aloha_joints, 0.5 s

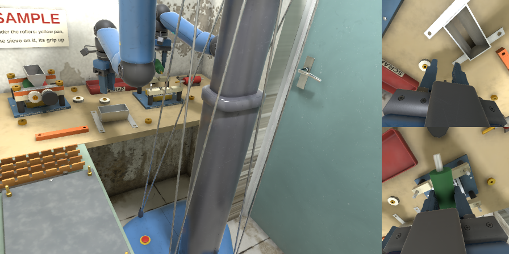R joints -22 11 97 0 -108 37, 467 -58 148, 0 0 -100, -26 -97 0, 37. L joints -2 -10 112 0 -102 -144, 371 208 103, 0 0 -100, -57 82 0, 34. Torso joints 797. Base. Camera -634 500 572, 70 -50 -51, -52 -85 12
[-0.027, -0.179, 1.955, -0.001, -1.778, -2.507, 0.36, -0.386, 0.187, 1.690, 0.003, -1.877, 0.652, 0.39, 0.797, 0.000, 0.000, 0.000]

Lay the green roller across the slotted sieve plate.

[-0.027, -0.178, 1.955, 0.000, -1.777, -2.507, 0.36, -0.521, 0.094, 1.711, 0.006, -1.811, 0.524, 0.00, 0.797, 0.000, 0.000, 0.000]
